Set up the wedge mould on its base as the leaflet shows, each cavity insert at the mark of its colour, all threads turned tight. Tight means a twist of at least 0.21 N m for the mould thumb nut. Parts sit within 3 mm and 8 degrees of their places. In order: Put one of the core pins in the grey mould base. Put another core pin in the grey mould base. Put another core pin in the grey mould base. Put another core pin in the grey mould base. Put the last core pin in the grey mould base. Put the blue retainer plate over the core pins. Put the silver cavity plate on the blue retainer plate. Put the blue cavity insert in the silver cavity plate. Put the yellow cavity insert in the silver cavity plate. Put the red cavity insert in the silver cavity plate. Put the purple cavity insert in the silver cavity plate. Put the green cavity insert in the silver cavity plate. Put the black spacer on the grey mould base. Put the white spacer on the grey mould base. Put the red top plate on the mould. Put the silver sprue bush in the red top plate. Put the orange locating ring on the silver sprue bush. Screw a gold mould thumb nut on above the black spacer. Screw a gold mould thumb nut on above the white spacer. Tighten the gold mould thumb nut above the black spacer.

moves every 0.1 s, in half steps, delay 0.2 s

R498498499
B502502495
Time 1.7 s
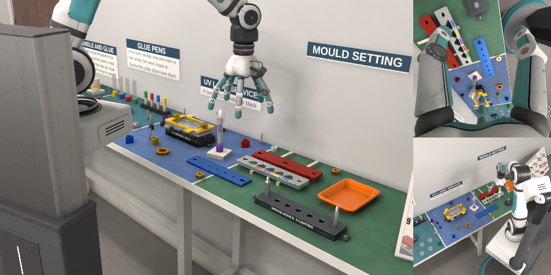C522 R530595548500600500412500547158t500410647i585472647m553573647r447573647l415472647e450478518

B508508482
B516516465
B523522450
R497500505 B528526440
B530527437
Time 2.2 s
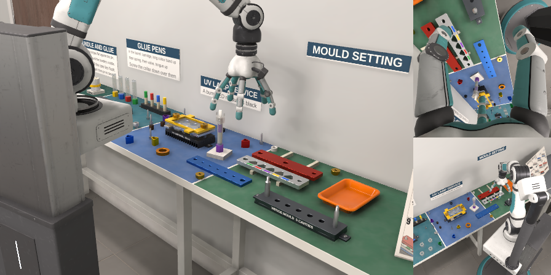C522 R533595544500600500417500555158t500410647i585472647m553573647r447573647l415472647e450477523

B528526439
B524522447
B518516459
B510510476
hold
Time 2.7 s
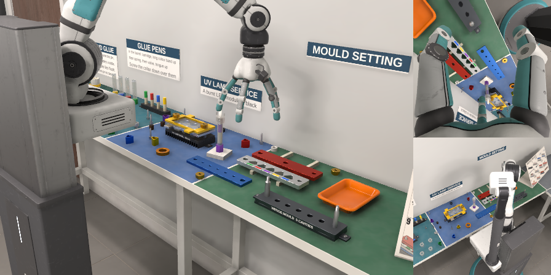C522 R537595537500600500430500572158t500410647i585472647m553573647r447573647l415472647e451478533

hold
hold
hold
hold
hold
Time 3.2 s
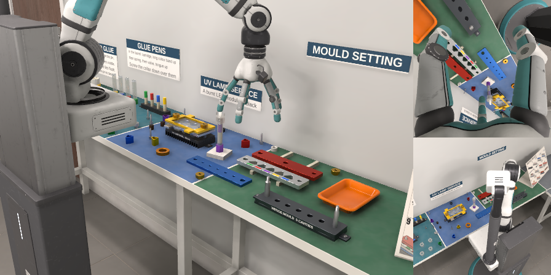C522 R537595536500600500431500573158t500410647i585472647m553573647r447573647l415472647e451478534

hold
hold
R488502508t500503500i497501500m498498500r502498500l503501500
R477504518t500506500i494502500m496495500r504495500l506502500
R465508526t500509500i492503500m495493500r505493500l508503500
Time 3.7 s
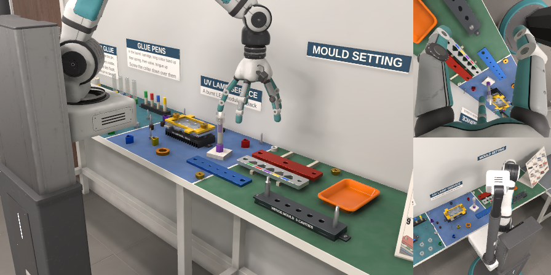C522 R536596537500600500431500573158t500411647i585472647m552572647r448572647l415472647e451477534

R458510533t500510500i491503500m494492500r506492500l509503500
R448512540t500509500i490503500m494492500r506492500l510503500
R444514545t500507500i490503500m494491500r506491500l510503500
R441516549t500505500i490503500m494491500r506491500l510503500
R441516549t500505500i490503500m494491500r506491500l510503500
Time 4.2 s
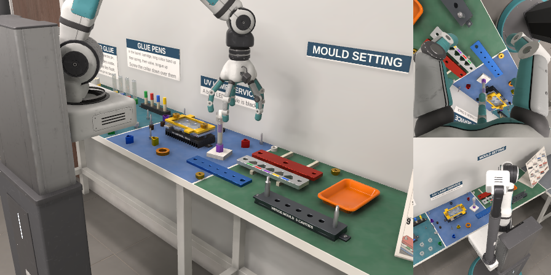C522 R524599547500600500431500573133t500425647i570477647m543560647r457560647l430477647e444475536

R441516549502500500500t500506500i490503500m494491500r506491500l510503500
R443516549504502501500t500507500i490504500m494491500r506491500l510504500
R444516551504504499500t500508500i489504500m493491500r507491500l511504500
R444516551504504499500t500509500i489504500m493491500r507491500l511504500
R446516554504504499500t500509500i489503500m493491500r507491500l511503500
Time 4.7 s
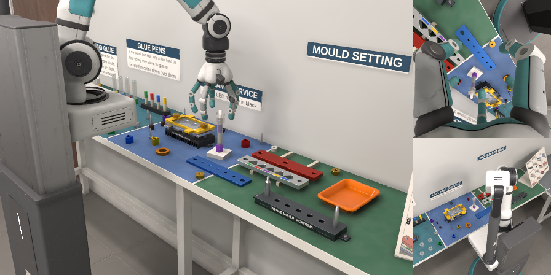C522 R510603560500600501432500573107t500434647i557482647m535548647r465548647l443482647e437473538

R448516556504504499500t500509500i489503500m493491500r507491500l511503500
R450516556507506497500t500509500i489503500m493490500r507490500l511503500
R452516557507506497500t500509500i489504500m493490500r507490500l511504500
R450516554507506497500t500510500i489504500m493490500r507490500l511504500
R450516554507506497500t500511500i489504500m493490500r507490500l511504500
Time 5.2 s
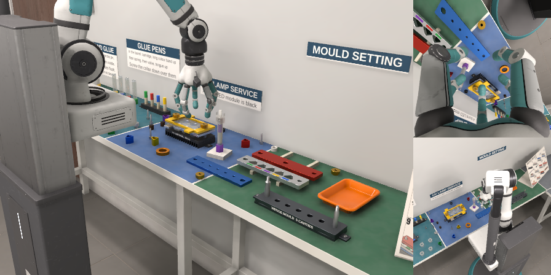C522 R494609577503600505436499577072t500449647i539487647m524533647r476533647l461487647e431472540

R452514557507506497500t500511499i488504499m493490499r507490499l512504499
R453514559506506499500t500511499i488504499m493490499r507490499l512504499
R459514562507506497500t500511500i488504500m493490500r507490500l512504500
R466514565509506497500t500511500i495502500m497496500r503496500l505502500
R476514569509506497500t500511500i495502500m497496500r503496500l505502500
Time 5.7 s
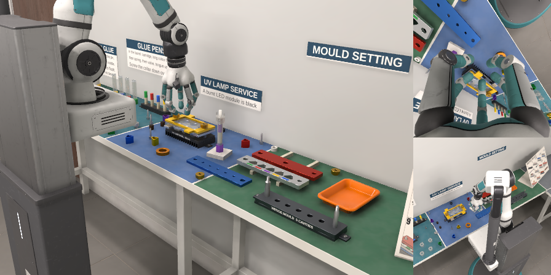C522 R482613592507599509440497580041t500464646i524492647m515520647r485520647l476492647e429472542

R484512570507506497500t500511500
R492512572507506497500t500503498i494502497m496495497r504495497l506502497
R496512572507506497500t500511494i481506489m488484489r512484489l519506489
R499512575507506497500t500502500i500499500m500500501r500500501l500500501
R501510575507506495500i505498503m503504503r497504503l495498503
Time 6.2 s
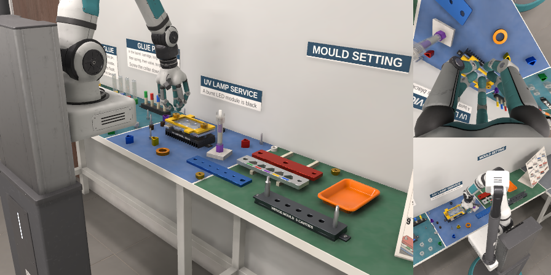C522 R477617614511598514446494584015t500480644i513496644m508510644r492510644l487496644e434475554

R500510573507506495500t500498503
R500510573507506497500t500503499i495503498m496495497r504495497l505502497
R502510573507506497500t500512493i482506489m489485489r511485489l518506489
R504510574507506495500t500501501i502500501m501502501r499502501l498500501
R504510574505506495500
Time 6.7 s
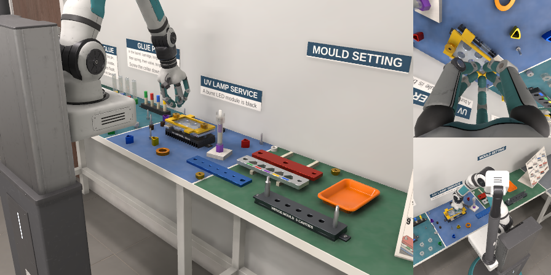C522 R477621636516597518451492587008t500485644i510496643m506508643r494508643l490496643e437481567

R502510573505506497500t500496503
R502510573507506497500
R502510573507506495500
R504510574505504495500
R504510574505504497500
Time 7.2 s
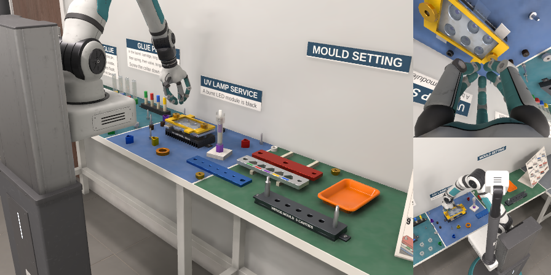C522 R478624657521595521455490589019t500482647i517495647m510514647r490514647l483495647e439488581

R502510573505504497500
R502508573505504497500
R504508574
R504510574
R502512573
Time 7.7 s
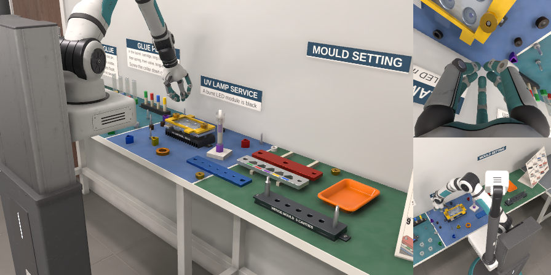C522 R479627676524594523458489590019t500482647i517495647m510514647r490514647l483495647e439496591

R502514571
R501518565
R503524555
R502530537
R501534520
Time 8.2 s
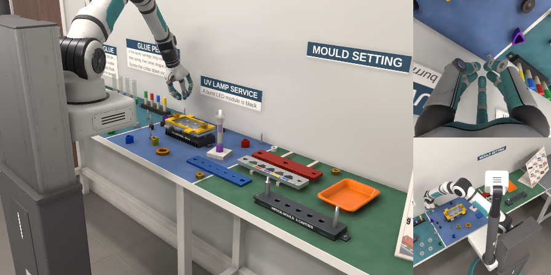C522 R480633698524594523458489590019t500482647i517495647m510514647r490514647l483495647e441513605

R501532508
R500526502
R500514498
hold
hold
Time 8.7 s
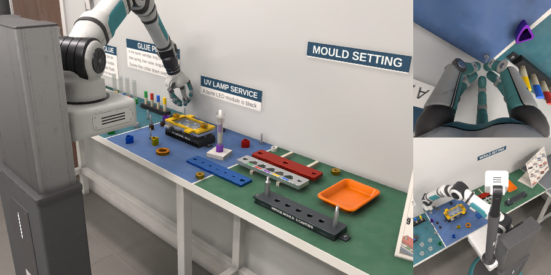C522 R480641701524594523458488590019t500482647i517495647m510514647r490514647l483495647e441520609

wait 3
R501496496
R499494494
hold
hold
R500498498
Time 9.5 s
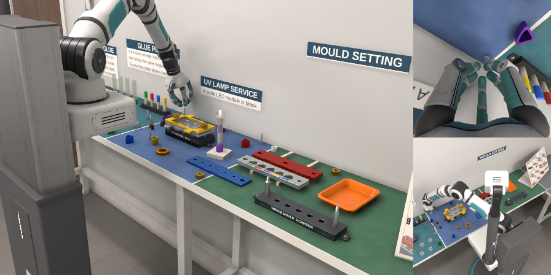C522 R480641701524594524458488590019t500482647i517495647m510514647r490514647l483495647e441519608

hold
R501504504
R504514515500502498500
R504526515
R501532508
R498528500
R499520496
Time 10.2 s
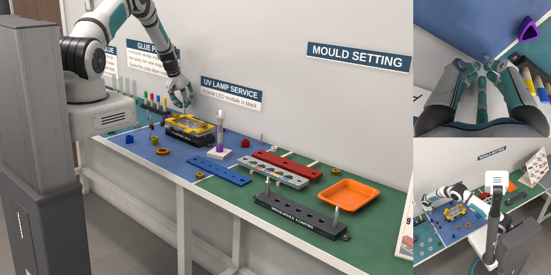C522 R481645704525594523459489590019t500482647i517495647m510514647r490514647l483495647e442525611

R500510498
hold
hold
hold
Rt500504500i497501500m498497500r502497500l503501500
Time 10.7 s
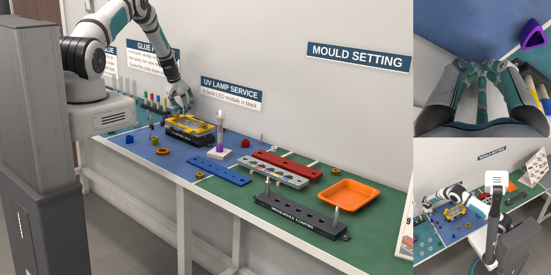C522 R480649704525594523459489590019t500482647i517495647m510514647r490514647l483495647e442527612

Rt500505500i495501500m497496500r503496500l505501500
Rt500505500i495501500m497495500r503495500
Rt500505500i495501500m497495500r503495500l505501500
Rt500502499i496501498m498497498r502497498l504501498
Rt500506497i491503495m494492495r506492495l509503495
Rt500501499i499501499m499499499r501499499l501501499
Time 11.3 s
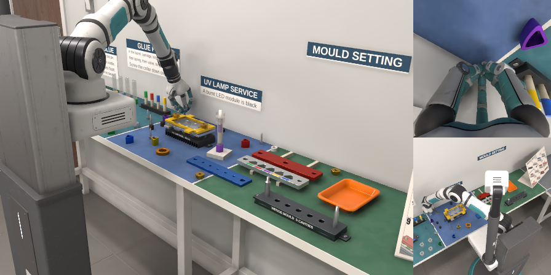C522 R480649704525594523459489590008t500488647i512496647m507509647r493509647l488496647e442527612

Rt500504499i495502498m497496498r503495498l505502498
R499488496t500507496i490503495m494492494r506492494l509503495
R499470496t500510494i486504491m491487491r509487491l514504491
R500444498m491488491l513504492
R500416498r508489492
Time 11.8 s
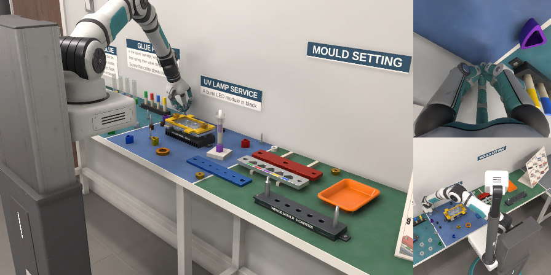C522 R480647704525594523459489590002t500490646i509497645m505507645r495507646l491497645e442525611

R500392498i488504492
R500376498
R501382496
R501400492
R511426473
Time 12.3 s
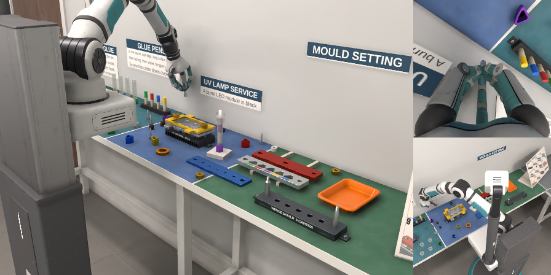C522 R480619704525594524459488590002t500490646i509497645m505507645r495507646l491497645e439510603

R524450445
R539470415500504500500
R549486393500508502500
R553494381498512502500
R553498379498514502500
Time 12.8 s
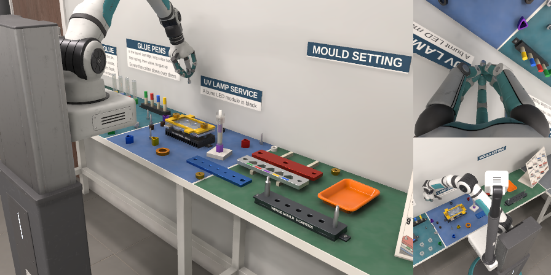C522 R487607690526594523461488591002t500490645i509497645m505507645r495507646l491497645e440499593

R553498381497514504500
R555498380497516504500
R555498380498518502500
R553498379498518502500
R553498381497518504500
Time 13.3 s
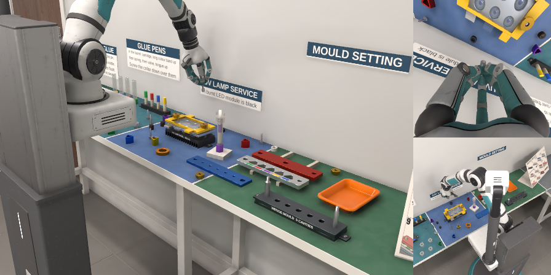C522 R502607657526595518474489596002t500490645i509497645m505507645r495507646l491497645e444487577

R553498379495520503500
R555498380495520503500
R555498380497520504500
R555498382497520504500
R553498381497522504500
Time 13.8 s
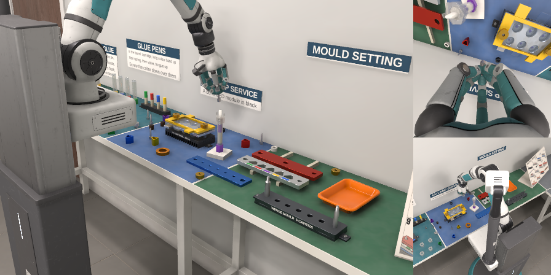C522 R518607621525596511494490599002t500490645i509497645m505507645r495507646l491497645e447480560

R553498379497522504500
R555496380497522504500
R555498380497522504500
R553498379497522504500
R553498379499522504500
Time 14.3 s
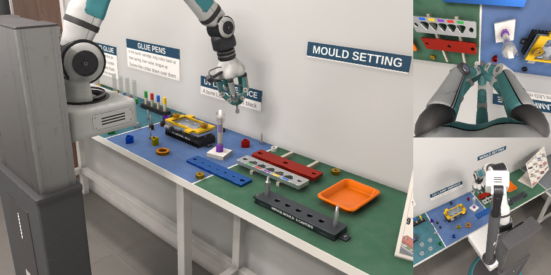C522 R533607588523597505514492599002t500490645i509497645m505507645r495507646l491497645e451479549

R553498381500522502500
R553498381497522504500
R553498381497522504500
R555498382499522504500
R553498379499522504500
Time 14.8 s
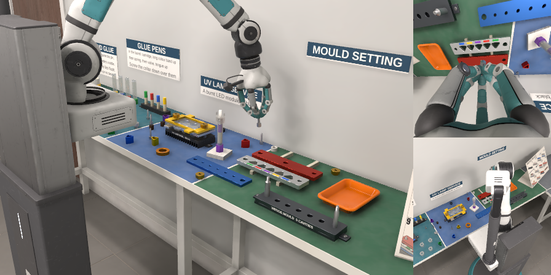C522 R547607558520598500533493594002t500490645i509497645m505507645r495507646l491497645e456480542

R553498379500522502500
R553498381500520502500
R553498381499520504500
R553498381499520504500
R551498381500518502500
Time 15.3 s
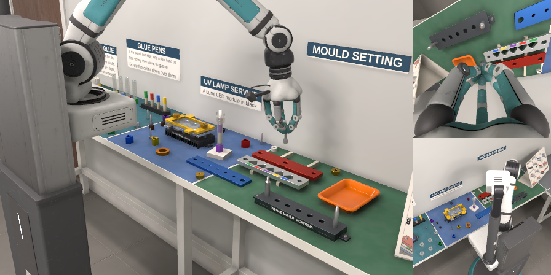C522 R564607522515599497553494584002t500490645i509497645m505507645r495507646l491497645e470488529

R551498381500516502500
R547506392500516502500
R540518409498514502500
R527538438498512500500
R511560469500510500500i488504493m492489492r508488491l512503493
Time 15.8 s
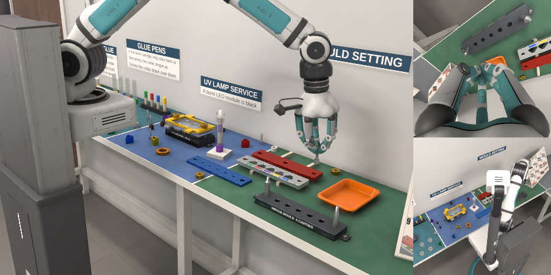C522 R576608494512599496565495576002t500490645i509497645m505507645r495507646l491497645e480497519

R501584492500508500500
R498606500500510500500
R498604502500508500500
R498582502500504500500
R496548501
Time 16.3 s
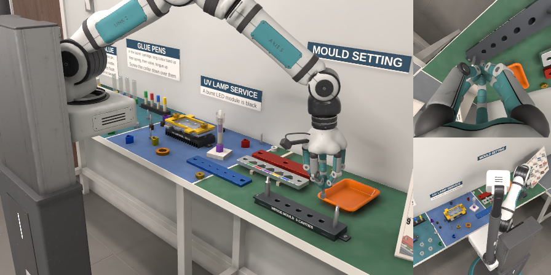C522 R579633487510599495572496569001t500490646i509497646m505507645r495506645l491497645e492513513

R496518501
hold
hold
hold
hold
R496496501
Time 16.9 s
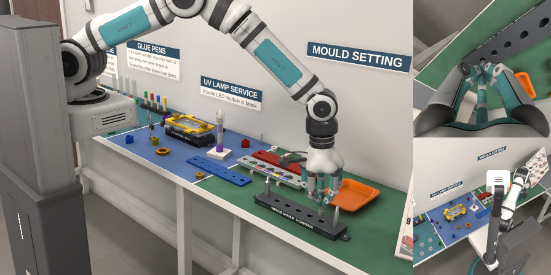C522 R579640487510599495573496569001t500490646i509497646m505507645r495506645l491497645e494517512

hold
hold
R498498502
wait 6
R503512496
R505526495i488504492m493489492r508489492
R503522496
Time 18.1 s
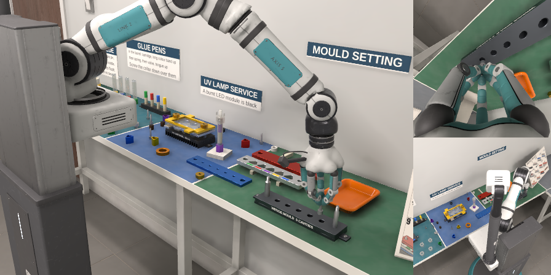C522 R579640488510599495573496569001t500490646i509497646m505507645r495506645l491497645e494518512

R500506498
hold
R498496500
hold
hold
